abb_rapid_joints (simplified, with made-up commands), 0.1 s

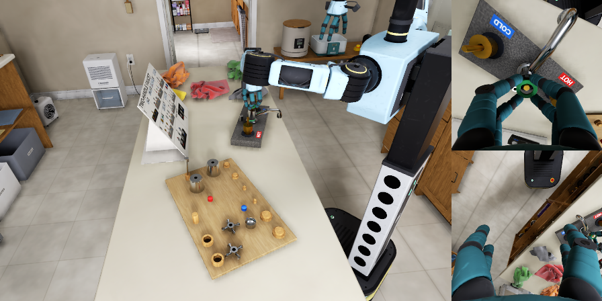R joints -21 133 53 114 -45 92 142, 363 -193 368, 0 0 -100, 0 100 0, 112, tips 19 -66 131, 19 66 131, -19 66 131, -19 -66 131. L joints 100 38 -109 92 97 -77 31, 508 170 119, 0 0 -100, -93 36 0, 9, tips 19 12 131, 19 -14 131, -19 -13 131, -19 14 130. Torso joints 728. Base. Camera -259 1073 767, 58 -55 -61, -71 -70 -4
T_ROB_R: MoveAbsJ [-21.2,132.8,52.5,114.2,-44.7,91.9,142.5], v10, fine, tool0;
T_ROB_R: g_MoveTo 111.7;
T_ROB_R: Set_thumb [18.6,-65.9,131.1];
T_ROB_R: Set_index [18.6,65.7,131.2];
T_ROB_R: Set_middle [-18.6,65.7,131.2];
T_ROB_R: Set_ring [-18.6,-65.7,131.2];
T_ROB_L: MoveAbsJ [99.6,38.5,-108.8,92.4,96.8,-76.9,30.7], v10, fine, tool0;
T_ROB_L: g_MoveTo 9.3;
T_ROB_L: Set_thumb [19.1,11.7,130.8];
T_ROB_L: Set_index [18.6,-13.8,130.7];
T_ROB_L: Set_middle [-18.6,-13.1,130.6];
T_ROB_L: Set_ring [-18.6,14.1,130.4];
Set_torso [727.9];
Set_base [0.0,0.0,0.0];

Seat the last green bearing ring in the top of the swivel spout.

T_ROB_L: MoveAbsJ [98.3,38.2,-109.3,92.0,95.9,-75.6,30.8], v60, fine, tool0;
T_ROB_L: g_MoveTo 0.0;
T_ROB_L: Set_thumb [18.1,9.5,130.2];
T_ROB_L: Set_index [18.6,-11.0,129.8];
T_ROB_L: Set_middle [-18.6,-9.4,129.4];
T_ROB_L: Set_ring [-18.6,11.8,130.0];
Set_base [0.0,-0.1,0.0];
